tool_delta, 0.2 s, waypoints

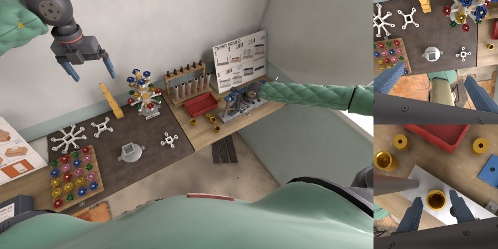R 272 782 576, -33 94 10, 29 0 96, 49. L -311 374 422, 0 100 0, 99 0 12, 110. Base. Camera 839, 0 85 52, 100 0 0

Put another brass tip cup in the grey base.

R519493411501501499500 L500500501500500500500 B500500500
